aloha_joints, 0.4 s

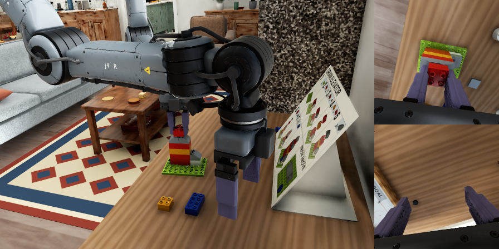R joints 30 0 0 66 -4 -96 4, 601 -240 958, 0 0 -100, 0 100 0, 94. L joints -11 9 -39 107 15 -92 -45, 289 68 874, 0 0 -100, 94 35 0, 30. Torso joints 592. Base. Camera 743 -628 1266, -48 78 -41, 86 50 -5
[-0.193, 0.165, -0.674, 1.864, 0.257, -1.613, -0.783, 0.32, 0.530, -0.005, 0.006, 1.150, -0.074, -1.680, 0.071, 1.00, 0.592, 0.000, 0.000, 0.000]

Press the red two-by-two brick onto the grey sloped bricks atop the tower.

[-0.199, 0.159, -0.669, 1.841, 0.254, -1.588, -0.786, 0.00, 0.529, -0.005, 0.006, 1.152, -0.074, -1.681, 0.071, 1.00, 0.592, 0.000, 0.000, 0.000]
